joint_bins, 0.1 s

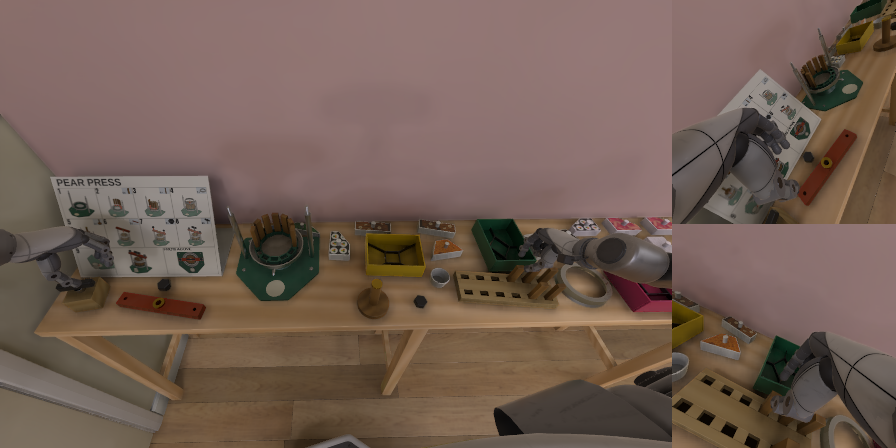R joints -16 92 -34 91 -60 -2 169, 429 -615 966, 13 14 -98, 94 -34 7, 14, tips 15 29 134, 16 73 135, 7 47 80, -11 43 71. L joints 53 83 -73 107 94 -31 -14, 606 400 1058, 0 0 -100, -72 70 0, 48, tips 13 -18 134, 24 -83 136, 6 -83 135, -11 -84 131. Torso joints 906. Base. Head -15 48. Camera 130 -21 1602, 64 -17 -75, -26 -97 0

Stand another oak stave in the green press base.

125 125 133 126 127 130 127 36 128 128 128 128 128 128 128 128 128 128 128 128 128 128 128 128 128 128 128 119 128 128 128 128 128 128 128 128 128 128 128 128 128 128 128 128 128 128
